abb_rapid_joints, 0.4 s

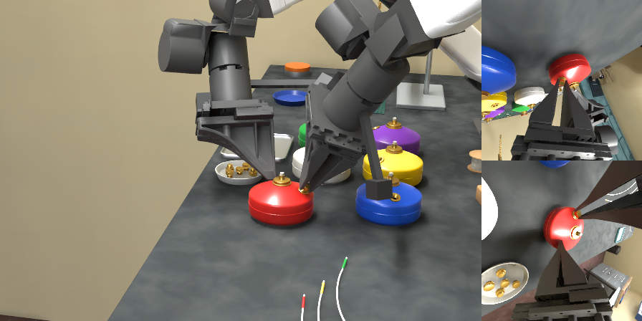R joints 28 51 56 63 52 17, 421 21 47, -17 60 -78, -19 76 63, 0. L joints 43 4 123 16 93 -33, 368 62 52, 48 -37 -80, 87 34 36, 11. Camera 342 1004 454, 11 -92 -37, -99 -13 1
T_ROB_R: MoveAbsJ [27.9,51.3,56.4,62.8,52.1,16.6], vmax, fine, tool0;
T_ROB_R: g_MoveTo 0.0;
T_ROB_L: MoveAbsJ [42.6,4.4,122.6,16.1,93.1,-32.9], vmax, fine, tool0;
T_ROB_L: g_MoveTo 10.6;

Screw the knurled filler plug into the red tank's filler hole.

T_ROB_R: MoveAbsJ [27.9,51.4,56.4,62.8,52.3,16.6], vmax, fine, tool0;
T_ROB_L: MoveAbsJ [41.7,7.8,115.8,31.8,84.8,-80.5], vmax, fine, tool0;
T_ROB_L: g_MoveTo 8.6;
